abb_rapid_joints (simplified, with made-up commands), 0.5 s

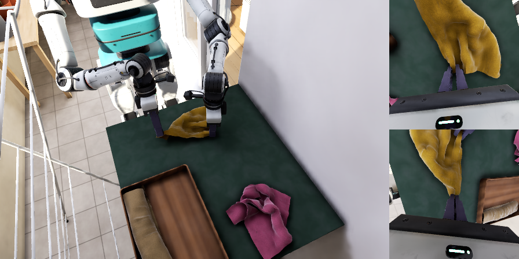R joints 49 5 -51 88 28 -103 -28, 538 -27 71, 31 0 -95, 94 -17 30, 2. L joints 57 15 -48 61 46 -97 -82, 581 167 18, 2 0 -100, -92 38 -2, 11. Torso joints 378. Base. Camera 1050 -74 784, -54 19 -82, 38 93 -3
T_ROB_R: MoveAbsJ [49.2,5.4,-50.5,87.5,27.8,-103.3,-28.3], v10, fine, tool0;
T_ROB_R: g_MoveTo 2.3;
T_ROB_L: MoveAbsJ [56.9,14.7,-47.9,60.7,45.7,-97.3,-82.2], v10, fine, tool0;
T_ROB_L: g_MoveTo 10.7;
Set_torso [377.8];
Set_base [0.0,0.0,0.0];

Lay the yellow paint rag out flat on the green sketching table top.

T_ROB_R: MoveAbsJ [49.2,6.5,-51.8,90.0,25.9,-101.8,-28.6], v30, fine, tool0;
T_ROB_R: g_MoveTo 3.1;
T_ROB_L: MoveAbsJ [52.7,21.1,-45.8,79.6,41.3,-96.9,-70.4], v200, fine, tool0;
T_ROB_L: g_MoveTo 7.4;
Set_base [0.1,0.0,0.0];
